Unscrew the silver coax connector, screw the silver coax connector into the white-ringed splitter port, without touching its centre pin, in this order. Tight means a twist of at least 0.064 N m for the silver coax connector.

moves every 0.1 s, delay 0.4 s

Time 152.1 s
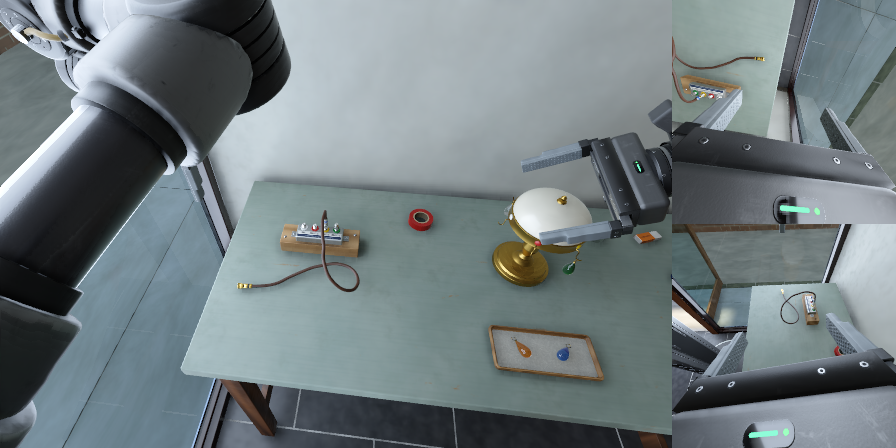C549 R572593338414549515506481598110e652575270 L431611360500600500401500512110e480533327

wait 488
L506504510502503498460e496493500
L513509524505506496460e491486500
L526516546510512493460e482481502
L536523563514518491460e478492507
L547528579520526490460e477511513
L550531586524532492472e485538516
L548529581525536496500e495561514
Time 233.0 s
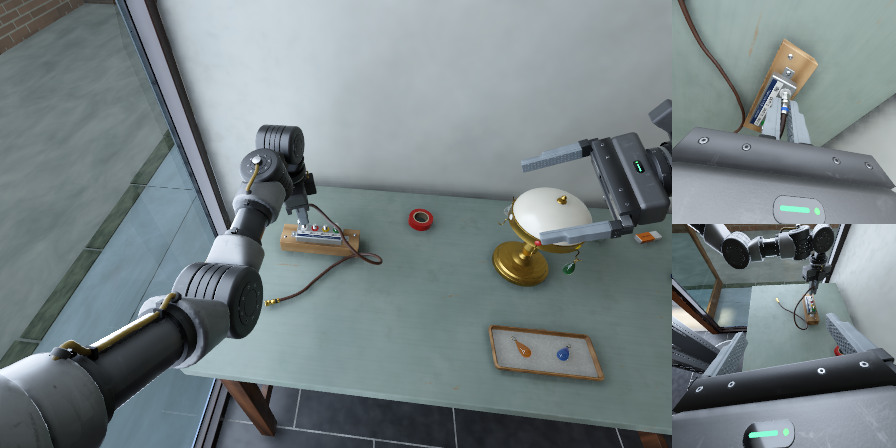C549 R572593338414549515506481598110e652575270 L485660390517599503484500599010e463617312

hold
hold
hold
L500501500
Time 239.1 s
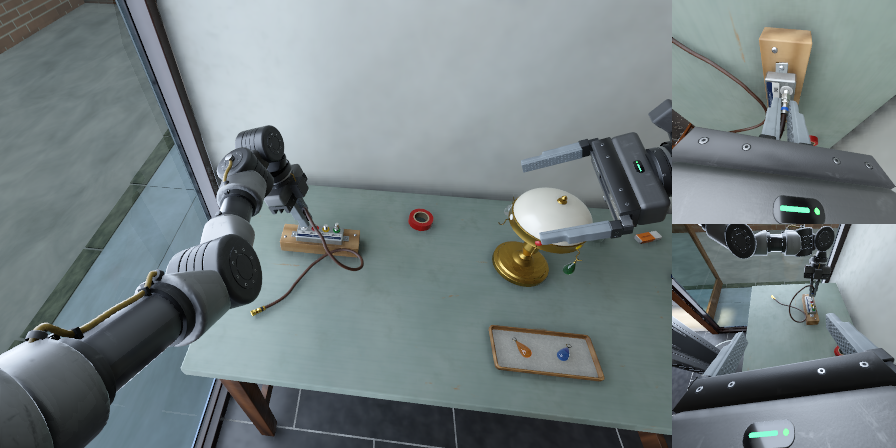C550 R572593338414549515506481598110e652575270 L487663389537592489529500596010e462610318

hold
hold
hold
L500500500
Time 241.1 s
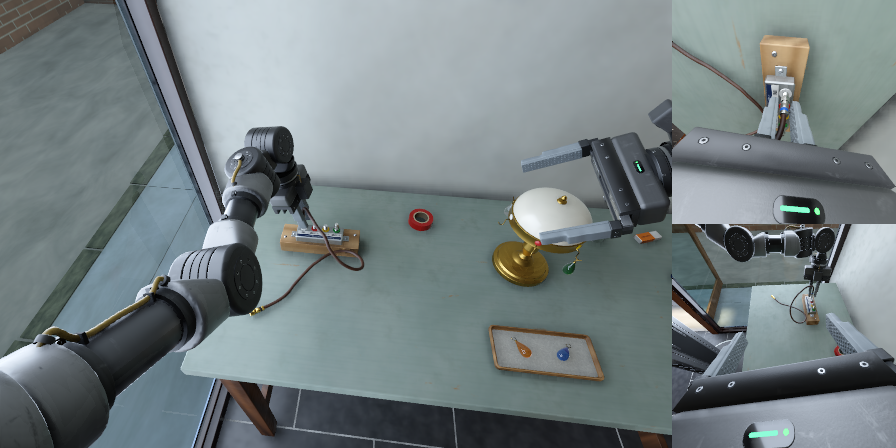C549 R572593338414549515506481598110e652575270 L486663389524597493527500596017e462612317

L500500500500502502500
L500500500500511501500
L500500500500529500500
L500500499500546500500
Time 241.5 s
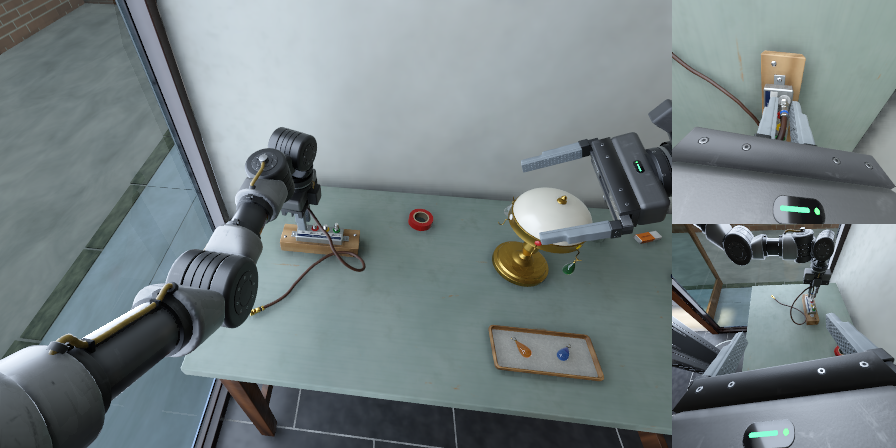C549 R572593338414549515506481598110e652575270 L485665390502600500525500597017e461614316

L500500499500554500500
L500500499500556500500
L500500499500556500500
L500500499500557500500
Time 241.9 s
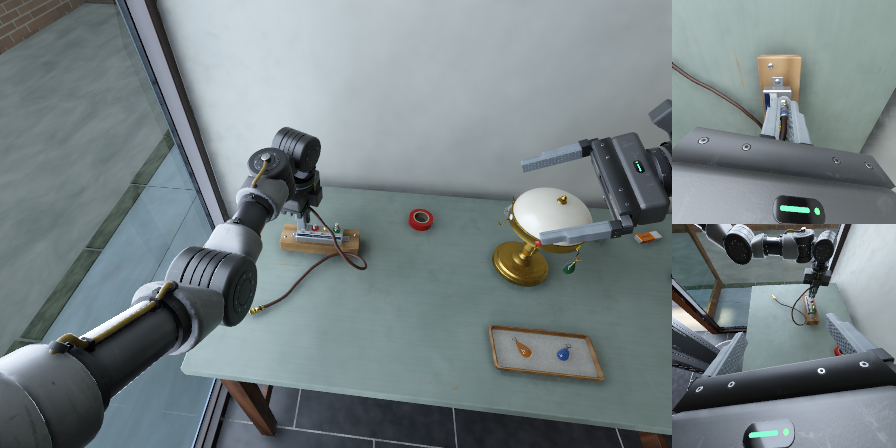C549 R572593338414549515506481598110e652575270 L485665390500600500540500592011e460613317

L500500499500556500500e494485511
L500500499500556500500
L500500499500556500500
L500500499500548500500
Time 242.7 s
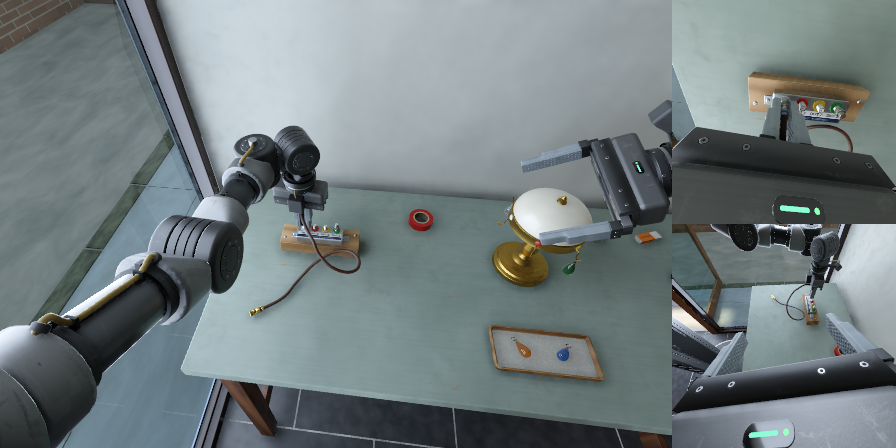C549 R572593338414549515506481598110e652575270 L485665390500600501595500470011e456603324

hold
hold
hold
hold
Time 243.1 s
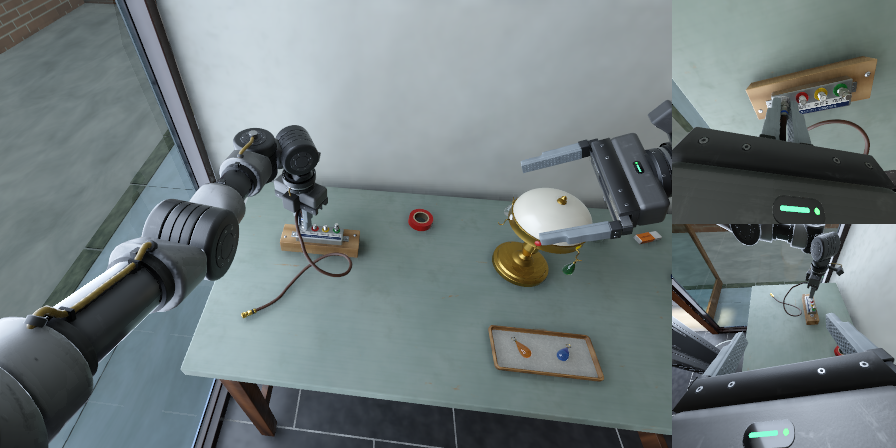C550 R572593338414549515506481598110e652575270 L485665390500600500584500445011e455600326

L500500500500500500500
hold
hold
hold
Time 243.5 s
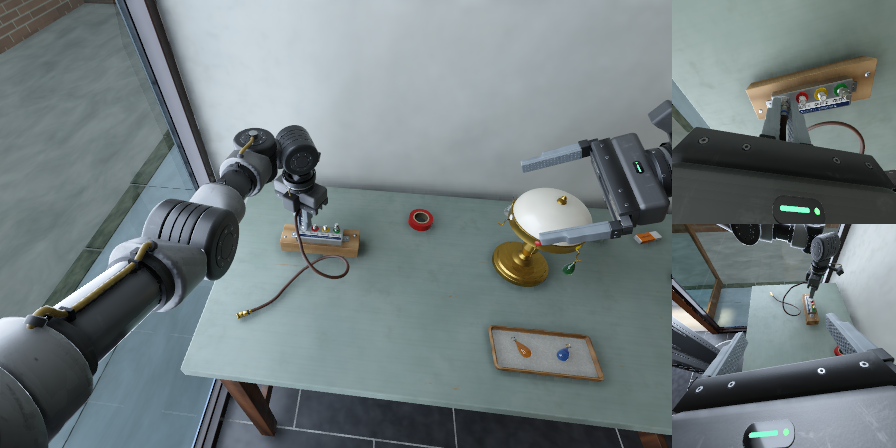C550 R572593338414549515506481598110e652575270 L485665390499600500584500445011e455600326

L500500500500500500500
hold
hold
hold
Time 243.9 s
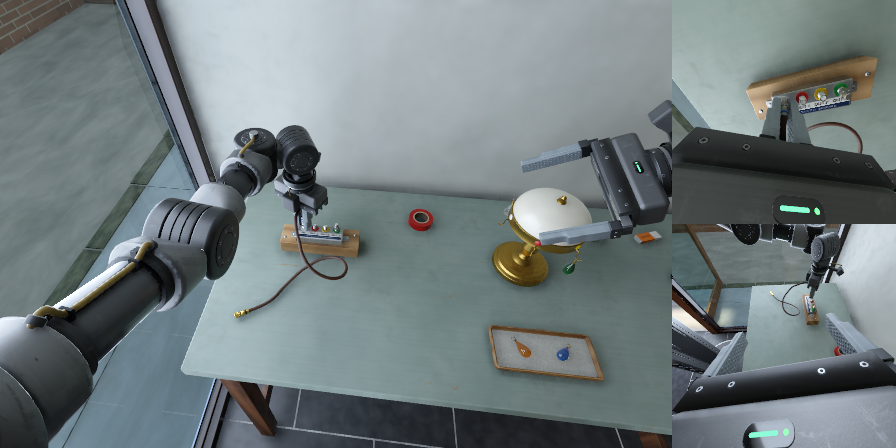C549 R572593338414549515506481598110e652575270 L485665390499600500583501445011e455599327

L500500500500500500510
L500500500500500500505
hold
hold
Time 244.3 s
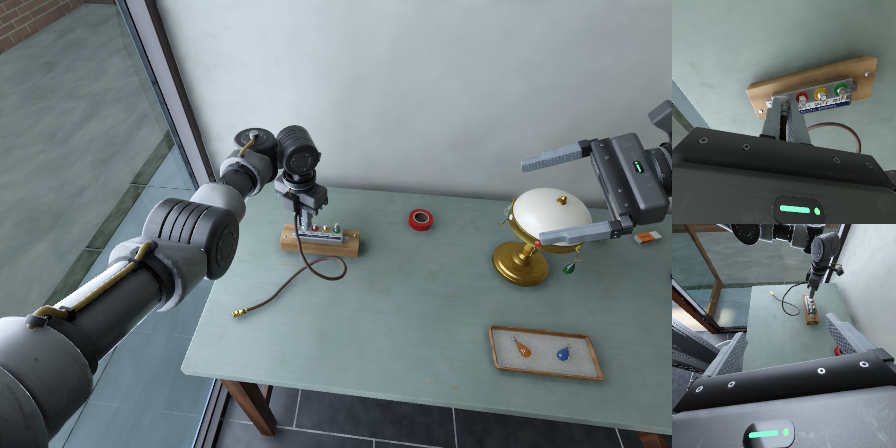C549 R572593338414549515506481598110e652575270 L485665390499600500583501445011e455599327

L500500500500494499500
L500500500500473499500
L500500499500453499500
L500500499500441500500
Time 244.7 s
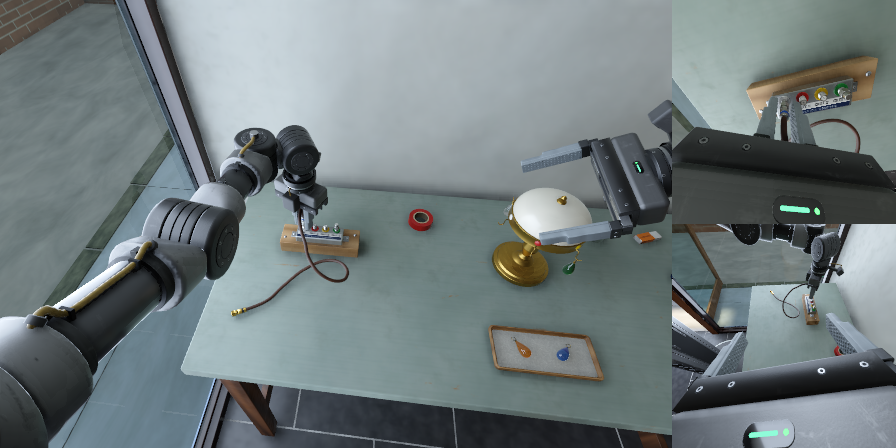C549 R572593338414549515506481598110e652575270 L485665390499600500583501445016e455599327

L499500500500439500500e508523484
L499500500500438500500
L500500499500438500500
L501500500500438501500
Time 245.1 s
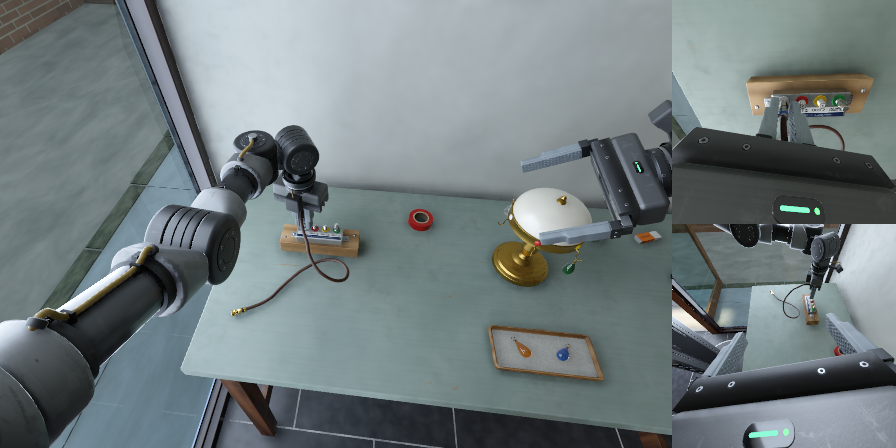C549 R572593338414549515506481598110e652575270 L485665390500600500596500472016e456602325

L500500500500439501500
L499500501500438501500
L500500500500443500500
L500500500500460500500
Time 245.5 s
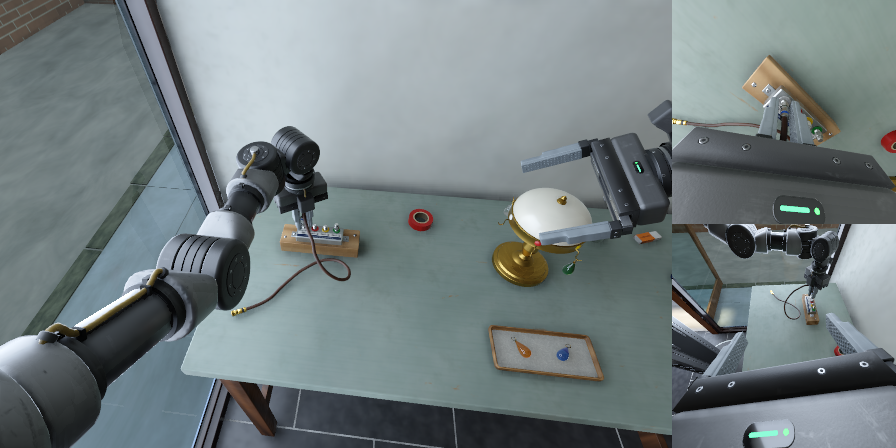C549 R572593338414549515506481598110e652575270 L485665390501600500586499551016e458610319

L500500500500480500490
L500500500500495501500
L500500500500508501500
L500500500500528500500
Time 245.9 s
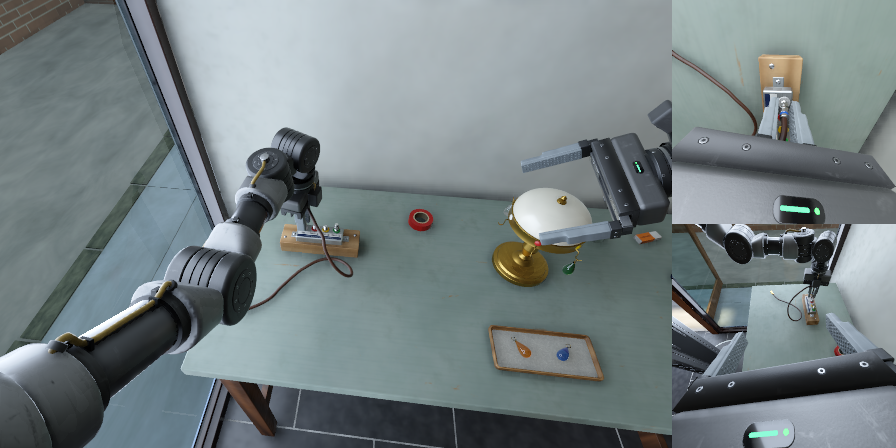C549 R572593338414549515506481598110e652575270 L485665390500600500523500597016e460613317

L500500500500547500500
L500500500500558500500
L500500500500561500500
L500500500500561500500
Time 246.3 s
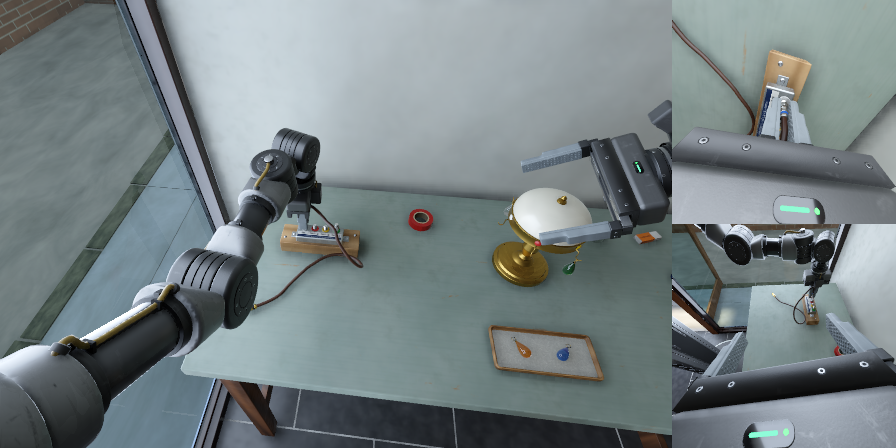C549 R572593338414549515506481598110e652575270 L485665390500600500508500600011e461614316

L500500500500560500500e494488510
L500500500500561500500
L500500500500561500500
L500500499500561500500
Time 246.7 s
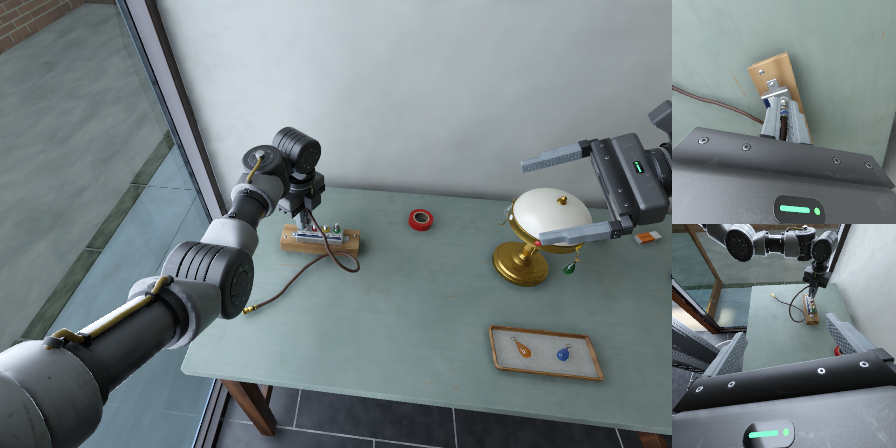C549 R572593338414549515506481598110e652575270 L485665390500600500569500572011e459611319

L500500499500556500500
L500500499500540500500
L500500499500520500510
L500500499500507500505
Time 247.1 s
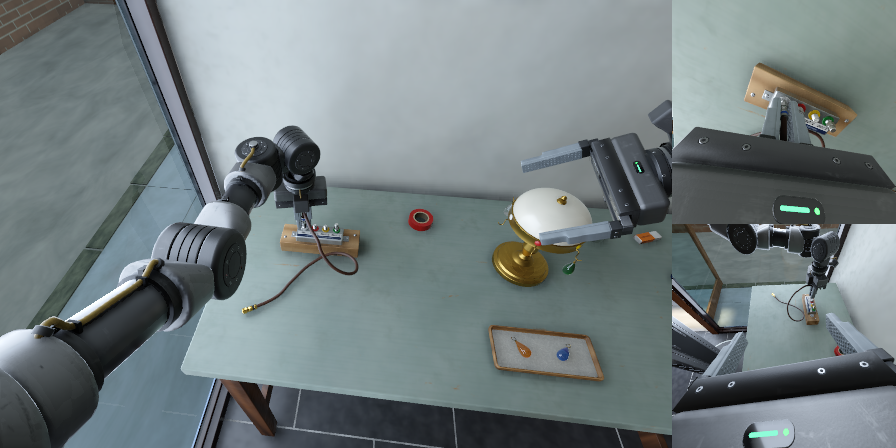C549 R572593338414549515506481598110e652575270 L485665390500600500600500500011e457605323

hold
hold
L499499500499494499500
L499500501500474499500e502510494
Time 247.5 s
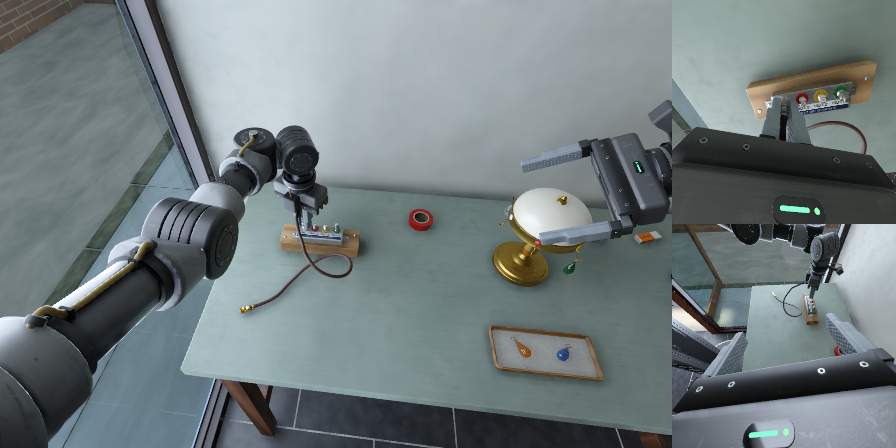C550 R572593338414549515506481598110e652575270 L485665390500600500585501447011e455599327

L499499501500453500500
L500500499500441500500
L500499500500439500500e509522485
L500500500500438500500
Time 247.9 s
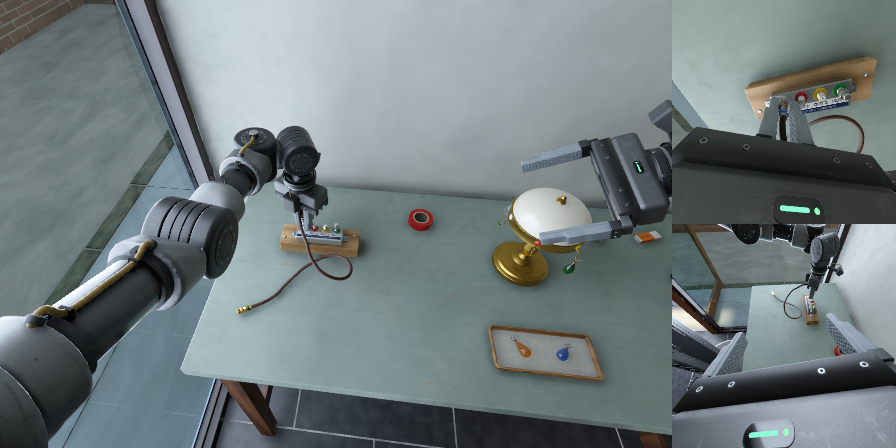C549 R572593338414549515506481598110e652575270 L485665390500600500585500447016e455599327

L500500500500438501500
L500500500500438501500
L500500500500438501500
L500500500500439500500
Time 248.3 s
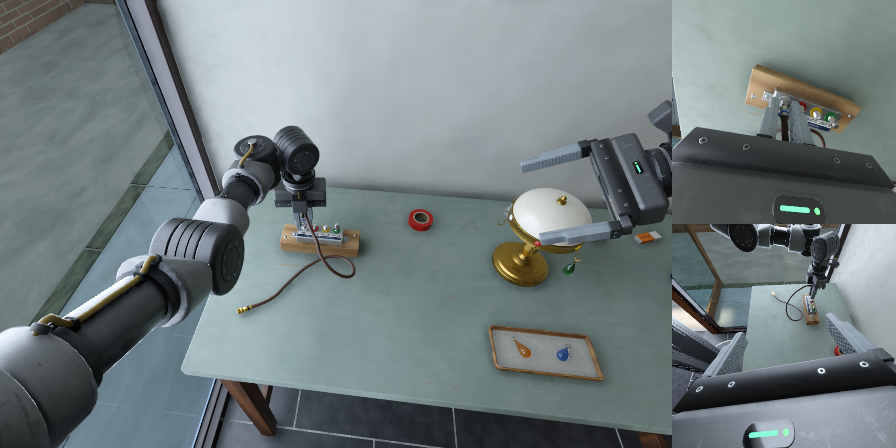C549 R572593338414549515506481598110e652575270 L485665390501600500599499512016e457606323

L500500499500443500500
L500500499500460501500
L500500500500479501491
L500500501500496500500
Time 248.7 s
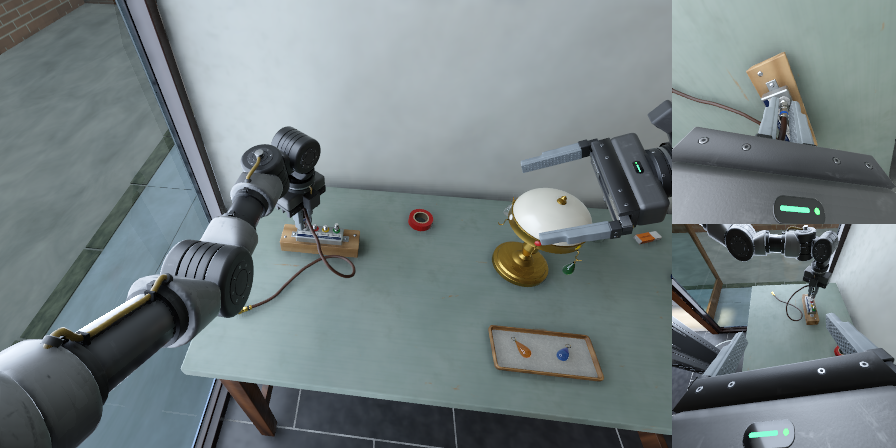C549 R572593338414549515506481598110e652575270 L484665390500600500559500581016e459611318

L500500500500508500500
L500500500500529500500
L500500500500548500500
L500500500500559500496
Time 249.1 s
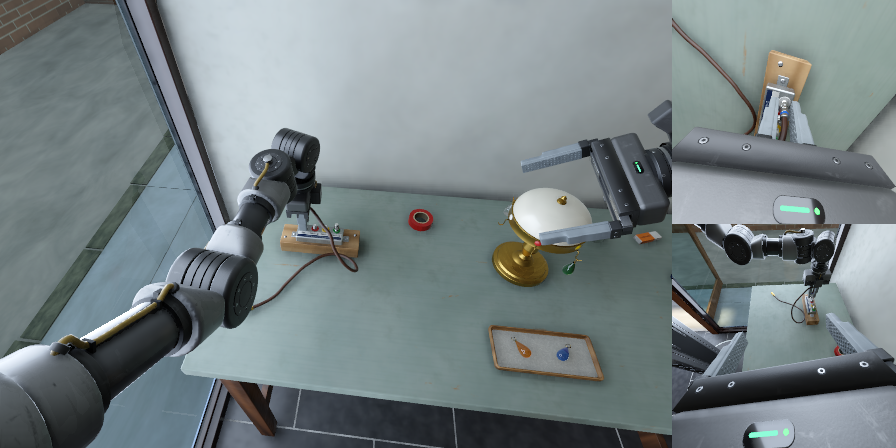C549 R572593338414549515506481598110e652575270 L485665390500600500506500600016e461614316

L500500500500563500500
L500500500500562500500e495490509
L500500500500561500500
L500500499500562500500
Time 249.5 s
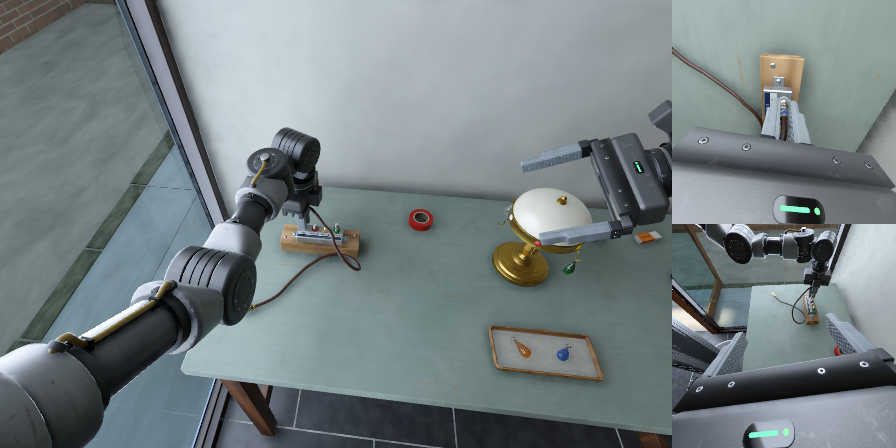C549 R572593338414549515506481598110e652575270 L485665390500600500536500593011e460613317

L500500499500562500500
L500500499500563500500
L500500499500556499500
L500500499500537499500
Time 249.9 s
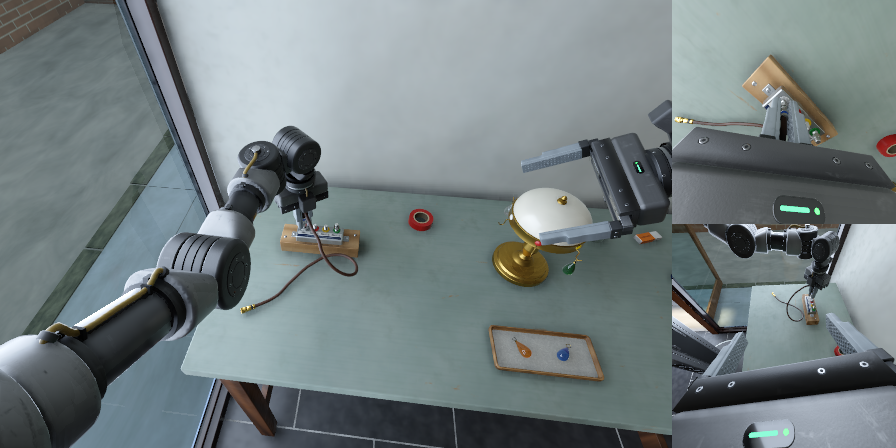C549 R572593338414549515506481598110e652575270 L485665390500600500593500537011e458608321

hold
hold
hold
L500499499500500500500
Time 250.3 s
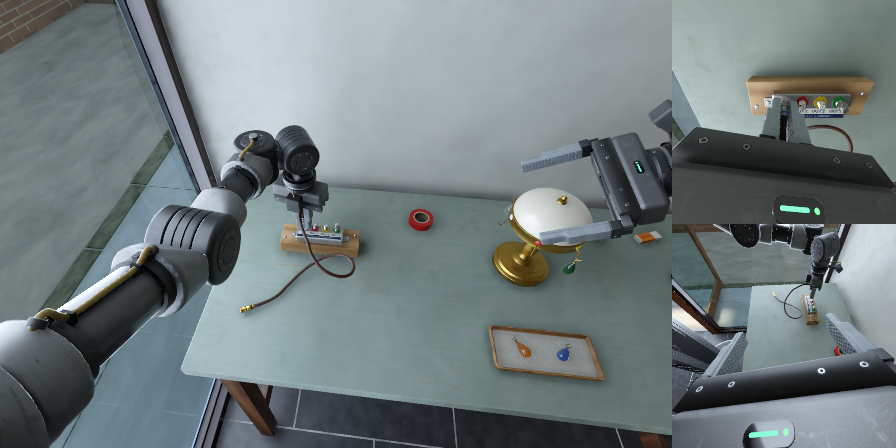C549 R572593338414549515506481598110e652575270 L485665390500600500591500458011e455600326

hold
hold
hold
hold
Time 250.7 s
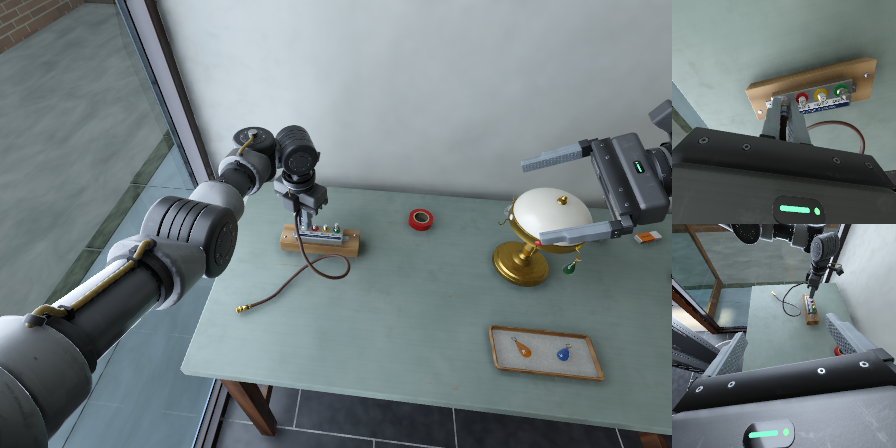C550 R572593338414549515506481598110e652575270 L485665390500600500584500446011e455599327

L500499499500499500510
L500499499500499500505
hold
hold
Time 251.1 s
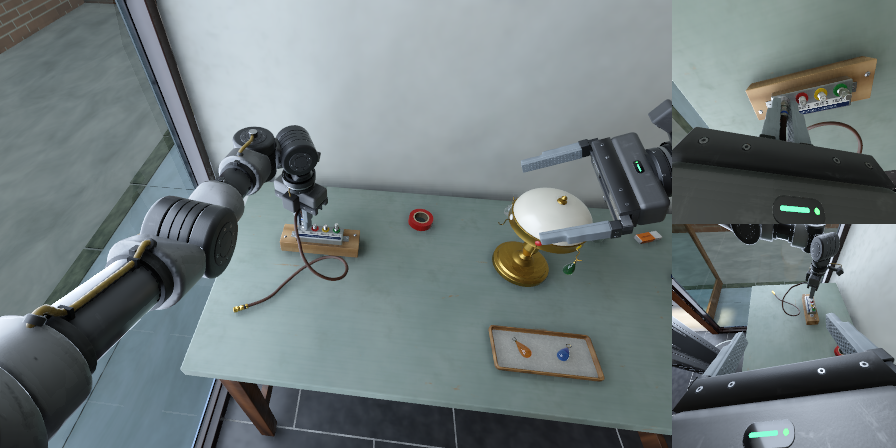C550 R572593338414549515506481598110e652575270 L485665390500600500583500445011e455599327

hold
hold
L499500501500489500500
L499500501500467500500
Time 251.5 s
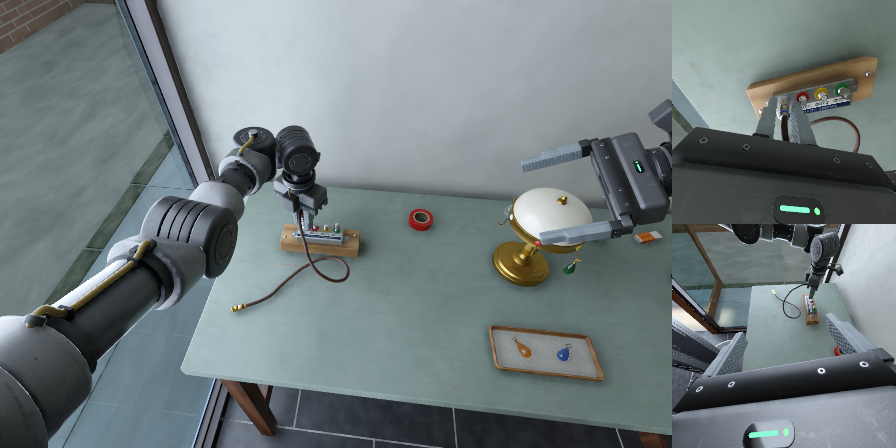C550 R572593338414549515506481598110e652575270 L485665390500600500583500445016e455599327

L500500500500448500500
L500500499500439500500e507522486
L500500500500438500500
L500501500500438500500
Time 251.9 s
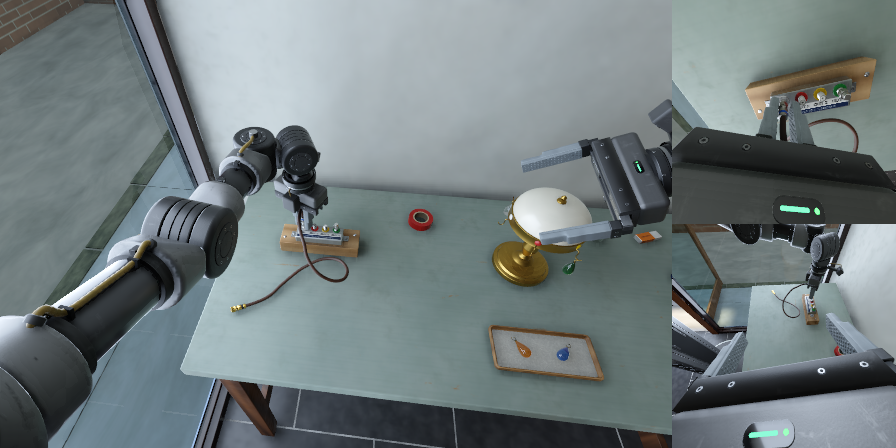C550 R572593338414549515506481598110e652575270 L485665390500600500586500448016e455599327

L500500500500439500500
L500500500500438500500
L500500500500438500500
L500500500500438501500
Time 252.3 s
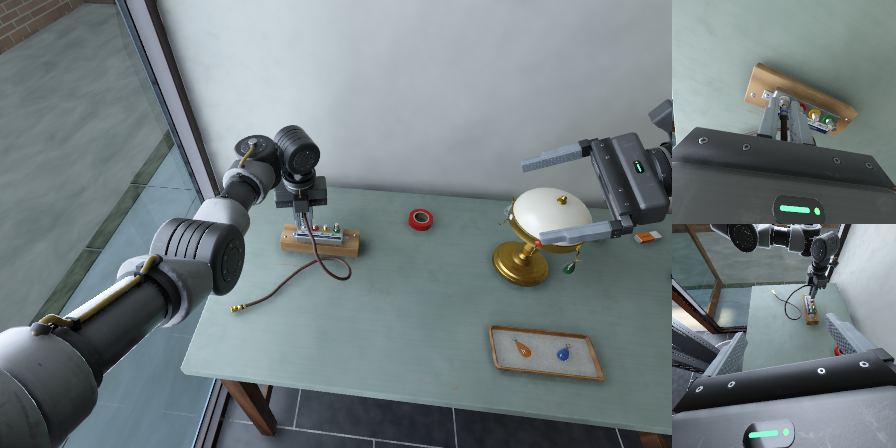C549 R572593338414549515506481598110e652575270 L485665390500600500598500519016e457606323

L500500500500448501500
L500500500500466501500
L500500500500485500490
L500500500500498500500
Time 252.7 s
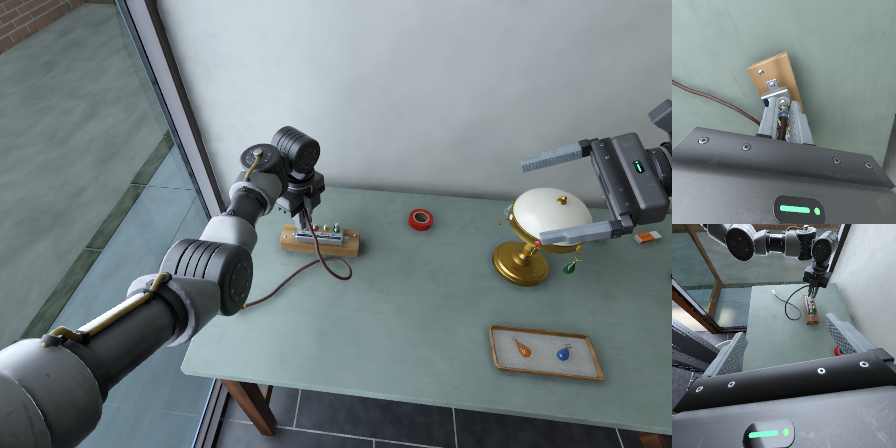C549 R572593338414549515506481598110e652575270 L485665390501600500553500585016e459611318

L500500500500514500500
L500500500500535500500
L500500500500552500500
L500500500500559500500
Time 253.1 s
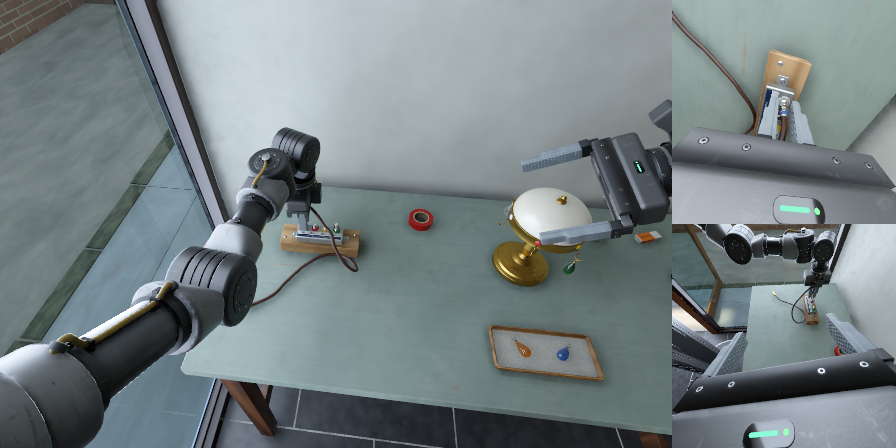C549 R572593338414549515506481598110e652575270 L485665390500600500505500600016e460613317

L500500500500560500500e495491508
L500500500500561500500
L500500500500560500500
L500500500500561500500
